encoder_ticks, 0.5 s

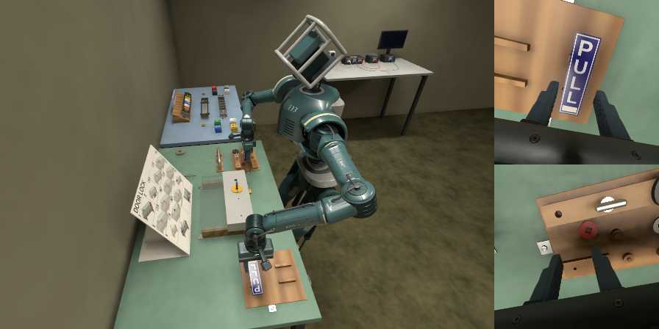R joints 55 51 -83 135 -119 90 82, 282 -160 58, 0 1 -100, 1 -100 -1, 38. L joints 90 91 -111 101 86 -69 -79, 345 506 68, 0 -1 -100, 100 1 0, 47. Torso joints 434. Base. Camera 430 1019 887, -10 -80 -59, -99 13 -1
2676,2629,1107,3585,689,3073,2978,38,3072,3080,788,3192,3030,1260,1147,47,434,0,0,2048

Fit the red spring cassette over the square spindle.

2662,2654,1109,3555,679,3043,2967,38,3072,3080,787,3192,3030,1260,1147,47,434,0,0,2048
